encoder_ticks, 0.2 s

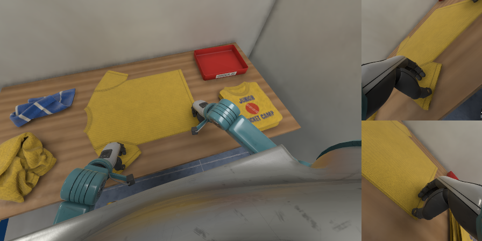R joints 1 23 -24 126 -1 -79 33, 389 -186 17, 0 0 -100, 100 0 0, 34, tips 15 22 124, 21 72 125, 4 71 125. L joints -13 18 -28 136 -10 -77 28, 317 146 17, 0 -1 -100, -100 9 0, 35, tips 15 -22 125, 21 -72 125, 4 -72 125. Torso joints 328. Base. Head -18 61. Camera 123 -20 565, 45 -15 -88, -31 -95 0
2055,2308,1773,3484,2037,1149,2423,34,15,22,124,21,72,125,4,71,125,1904,2258,1733,3591,1931,1170,2369,35,15,-22,125,21,-72,125,4,-72,125,328,0,0,2048,1842,2747

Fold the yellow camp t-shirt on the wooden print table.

2054,2306,1771,3474,2034,1159,2424,34,15,23,125,21,72,125,4,71,125,1903,2258,1734,3580,1931,1182,2371,34,15,-22,124,21,-72,125,4,-71,125,327,0,0,2048,1842,2747
